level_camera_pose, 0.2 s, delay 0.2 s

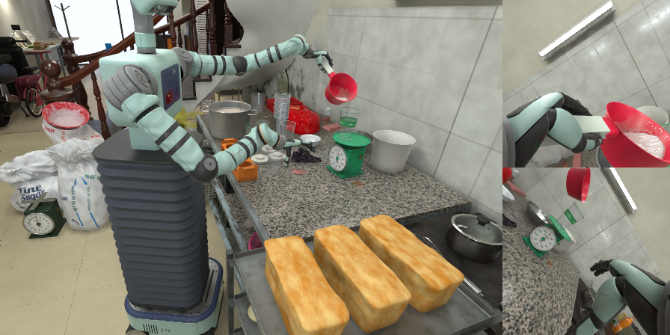R 210 505 1037, 46 89 2, 84 -44 31, 81, tips 13 -23 96, 18 101 97, 3 101 98. L 382 224 1479, 51 86 -4, -75 42 -51, 27, tips 13 -19 105, 18 -58 105, 4 -58 105. Base. Camera 731, 1 47 88, 100 -3 0
R553626509546589502584456531081t500500500i500500500m500500500 L596556620551586496425542449027t500500500i500500500m500500500 B500500500

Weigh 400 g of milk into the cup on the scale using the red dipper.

Rt501500501i500500499 L601555613550586508424549458012t501481495i500513496m500506498
